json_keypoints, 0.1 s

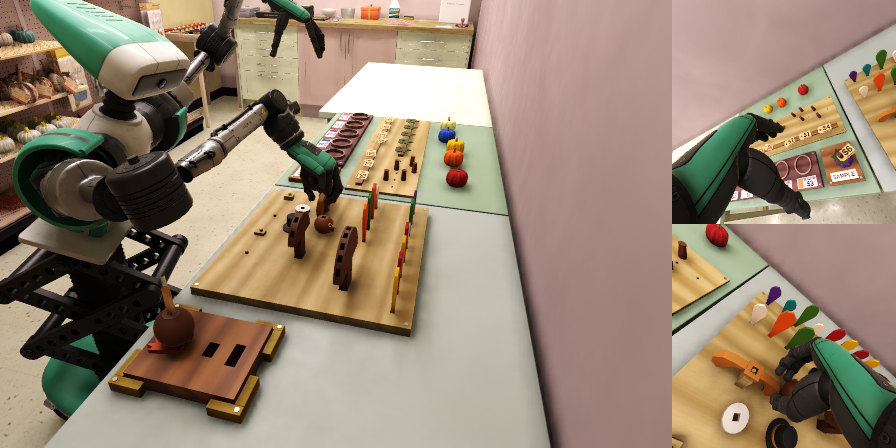R 585 -107 60, 0 0 -100, 96 -27 0, 24, tips 15 27 124, 24 66 125, 6 66 125, -10 40 66, -22 39 59. L 519 196 312, 0 0 -100, -100 0 0, 96, tips 15 12 123, 21 -106 124, 4 -106 125, -13 -107 122, -28 -104 102. Base. Camera 600 -956 502, 2 86 -52, 100 -1 2
{"right": {"points": [584.5, -107.0, 179.6, 563.7, -101.5, 59.5, 605.9, -113.2, 59.6], "thumb": [15.1, 27.4, 124.3], "index": [23.7, 66.5, 125.5], "middle": [6.3, 65.9, 125.5], "ring": [-9.8, 40.2, 66.3], "little": [-21.6, 39.4, 59.3]}, "left": {"points": [519.4, 196.1, 432.0, 461.3, 196.0, 312.1, 577.3, 196.1, 312.0], "thumb": [15.1, 12.0, 123.1], "index": [21.1, -105.7, 124.2], "middle": [4.0, -106.2, 125.3], "ring": [-12.5, -106.9, 121.5], "little": [-28.1, -104.4, 102.2]}, "base": [0.0, 0.0, 0.000]}

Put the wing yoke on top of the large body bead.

{"right": {"points": [583.9, -107.1, 164.1, 564.7, -102.0, 44.0, 603.6, -112.7, 44.1], "thumb": [15.1, 30.4, 124.3], "index": [23.7, 63.5, 125.5], "middle": [6.3, 62.9, 125.5], "ring": [-9.9, 40.0, 66.7], "little": [-21.0, 39.7, 59.5]}, "left": {"points": [519.5, 196.2, 431.9, 461.4, 196.1, 312.0, 577.4, 196.2, 311.9]}, "base": [0.0, 0.1, 0.000]}
